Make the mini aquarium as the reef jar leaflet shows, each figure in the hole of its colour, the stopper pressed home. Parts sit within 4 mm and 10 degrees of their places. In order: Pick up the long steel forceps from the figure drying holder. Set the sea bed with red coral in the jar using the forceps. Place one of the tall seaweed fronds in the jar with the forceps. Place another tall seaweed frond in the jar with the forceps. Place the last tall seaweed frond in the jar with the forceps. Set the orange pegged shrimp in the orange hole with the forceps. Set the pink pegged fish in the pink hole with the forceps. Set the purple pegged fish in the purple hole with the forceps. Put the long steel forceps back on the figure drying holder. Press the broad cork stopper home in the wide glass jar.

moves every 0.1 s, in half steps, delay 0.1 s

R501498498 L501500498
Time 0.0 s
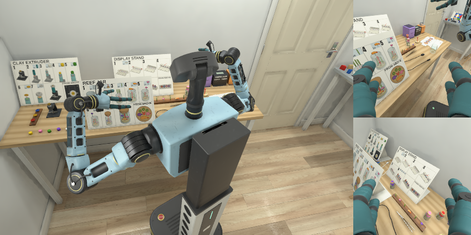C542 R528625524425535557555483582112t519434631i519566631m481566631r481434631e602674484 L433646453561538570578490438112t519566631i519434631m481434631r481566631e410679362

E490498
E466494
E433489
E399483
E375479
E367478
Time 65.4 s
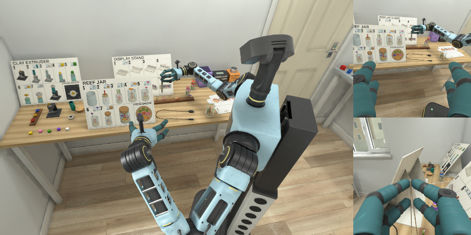C542 R478672546411509456456505590001t519490631i519506631m481509631r481490631e578671511 L475631391504538592600490500112t519566631i519434631m481434631r481566631e515664305

R450556505
R476546499
R493530497500504498500
hold
hold
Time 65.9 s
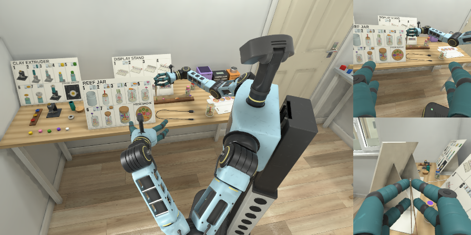C542 R469680547409509460460504591001t519490631i519506631m481509631r481490631e568668510 L475631391504538592600490500112t519566631i519434631m481434631r481566631e515664305

hold
R500498498
R500500498
R500506500500500498500
R502516500
R502526500502500498500
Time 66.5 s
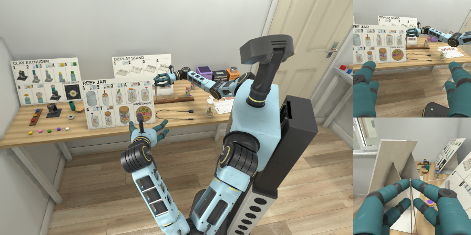C542 R469681547409509460461505592001t519490631i519506631m481509631r481490631e568668510 L475631391504538592600490500112t519566631i519434631m481434631r481566631e515664305

R502530500502500498500
R502530500
R502526498
hold
hold
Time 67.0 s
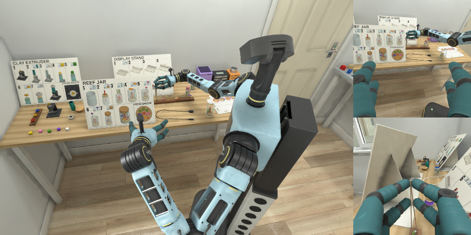C542 R469686548409510460461504592001t519490631i519506631m481509631r481490631e566667510 L475631391504538592600490500112t519566631i519434631m481434631r481566631e515664305

hold
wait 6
Rt500501500i500498499m500496499r500505498
Rt500505498i500493497m500491496r500509496
Rt500508497i500488495m500487494r500514494
Ri500489495r500513494
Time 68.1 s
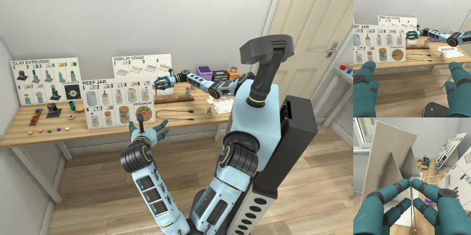C542 R469687547409511460461504592000t519490631i519506630m481508631r481491631e566667510 L475631391504538592600490500112t519566631i519434631m481434631r481566631e515664305

hold
hold
R502494498
R502490498
R502484498
R503478496
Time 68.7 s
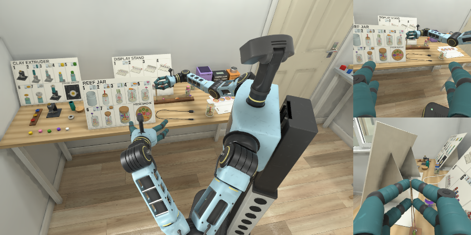C542 R469687547409511460461504592000t519491630i519505630m481508631r481492631e566667510 L475631391504538592600490500112t519566631i519434631m481434631r481566631e515664305

R503470496
R503466496
R502472498
R502480498
hold
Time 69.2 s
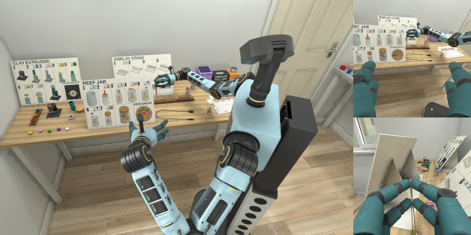C542 R469682547409511460461504592000t519491630i519505630m481508631r481492631e568668510 L475631391504538592600490500112t519566631i519434631m481434631r481566631e515664305

hold
hold
hold
R504476499500498500500
R509452498
R523422496500494500500
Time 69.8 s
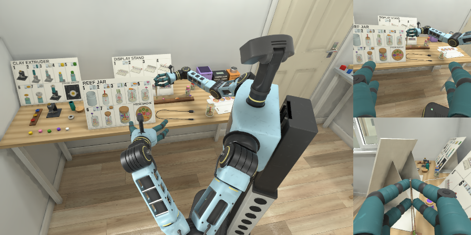C542 R469681547409511460461504592000t519491630i519505630m481508631r481492631e568668510 L475631391504538592600490500112t519566631i519434631m481434631r481566631e515664305

R544406494500490500500e543492521
R579414491500488502500e570500520
R612434489500488502500
R637458486
R649476486500492502500
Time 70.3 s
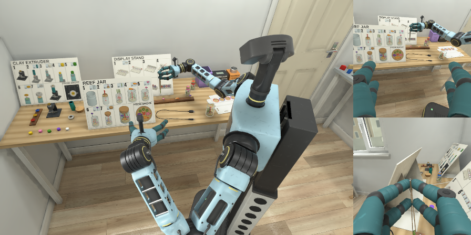C542 R478666547411511456456504590000t519491630i519505630m481508631r481492631e578668513 L475631391504538592600490500112t519566631i519434631m481434631r481566631e515664305

R654488485500492500500
R656494483
R656498482
R655500477
R656502471
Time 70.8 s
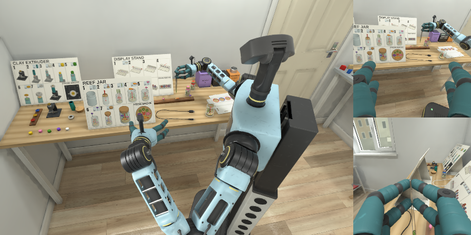C542 R506663544412511454454504589000t519491630i519505630m481508631r481492631e599673509 L475631391504538592600490500112t519566631i519434631m481434631r481566631e515664305

R654502465500498502500
R653502456500500500500
R651502448500502500500
R648502439500504500500
R646504433500506500500
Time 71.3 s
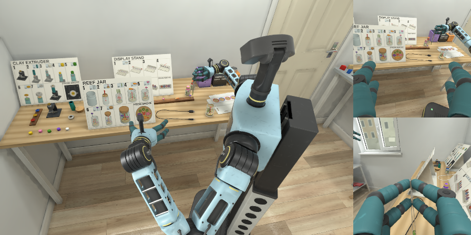C542 R535664538412511454455504589000t519491630i519505630m481508631r481492631e616677497 L475631391504538592600490500112t519566631i519434631m481434631r481566631e515664305

R642508428500508502500e570508389
R634510428498508500500e562502392
R605512443
R568512462
R536510481500500502500
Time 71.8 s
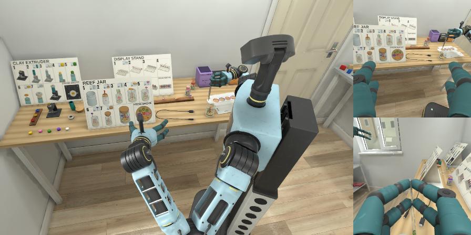C542 R560665526409511460460504592000t519491630i519505630m481508631r481492631e629679477 L475631391504538592600490500112t519566631i519434631m481434631r481566631e515664305

hold
hold
hold
hold
hold
